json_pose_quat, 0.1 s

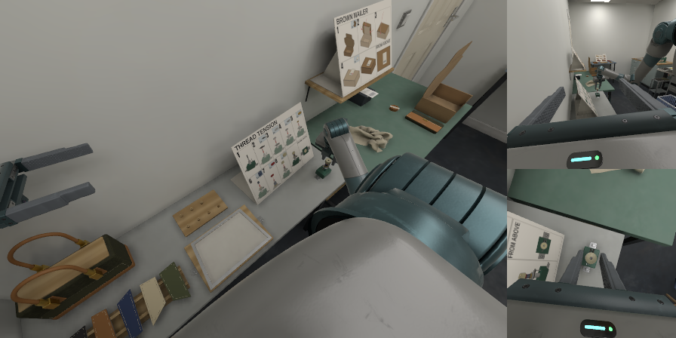R 361 -700 108, 5 -35 -93, -99 -14 0, 39. L 539 64 491, -15 -99 -7, -98 14 12, 128. Camera 112 -48 832, 47 -38 -80, -63 -78 0
{"right": {"position": [0.361, -0.700, 0.108], "rotation": [0.120, 0.744, -0.643, 0.136], "gripper": 0.039}, "left": {"position": [0.539, 0.064, 0.491], "rotation": [0.541, 0.509, -0.526, 0.414], "gripper": 0.128}}

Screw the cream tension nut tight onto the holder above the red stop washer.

{"right": {"position": [0.361, -0.699, 0.106], "rotation": [0.058, 0.751, -0.655, 0.064]}, "left": {"position": [0.539, 0.065, 0.491], "rotation": [0.541, 0.508, -0.526, 0.415]}}
